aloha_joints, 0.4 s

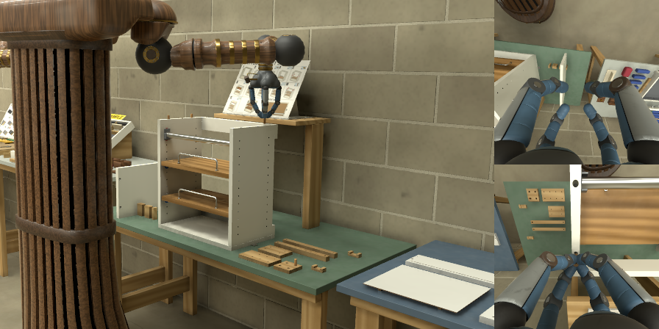R joints 56 93 -84 107 94 -94 13, 660 -292 547, 0 0 -100, 79 62 0, 3, tips 0 -12 178, 10 0 179, 0 11 178, -12 0 178. L joints 106 86 -68 131 96 -98 -21, 423 552 618, 20 0 -98, -69 71 -14, 50, tips 0 35 178, 35 0 179, 0 -35 178, -35 0 178. Torso joints 513. Base. Camera -1280 -1633 726, 79 58 -16, 59 -80 2
[1.850, 1.504, -1.194, 2.278, 1.679, -1.713, -0.360, 0.26, 0.000, 0.035, 0.178, 0.035, 0.000, 0.179, 0.000, -0.035, 0.178, -0.035, 0.000, 0.178, 0.975, 1.618, -1.474, 1.864, 1.639, -1.647, 0.229, 0.02, 0.000, -0.012, 0.178, 0.010, 0.000, 0.179, 0.000, 0.011, 0.178, -0.012, 0.000, 0.178, 0.513, 0.000, 0.000, 0.000]

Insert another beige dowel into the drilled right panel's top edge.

[1.850, 1.504, -1.194, 2.278, 1.679, -1.713, -0.360, 0.26, 0.000, 0.035, 0.178, 0.035, 0.000, 0.179, 0.000, -0.035, 0.178, -0.034, 0.001, 0.178, 0.975, 1.604, -1.486, 1.867, 1.623, -1.640, 0.229, 0.00, 0.000, 0.010, 0.163, -0.025, 0.001, 0.153, 0.000, -0.022, 0.154, 0.021, 0.001, 0.154, 0.513, 0.000, 0.000, 0.000]
